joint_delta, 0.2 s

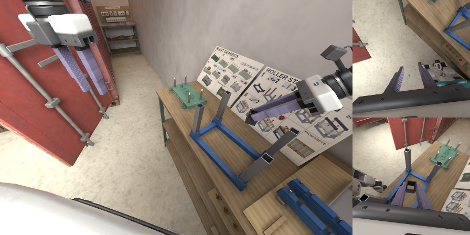R joints 81 55 -66 93 -68 78 -35, 513 -172 241, 11 62 -78, 96 -28 -9, 32. L joints 127 65 -94 104 -67 114 -137, 380 340 339, 0 0 -100, 0 -100 0, 50. Torso joints 395. Base. Head 15 45. Camera 148 22 526, 68 19 -71, 27 -96 0

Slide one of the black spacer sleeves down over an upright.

R541425482462416457623468 L500500500500500500499500 B500500500
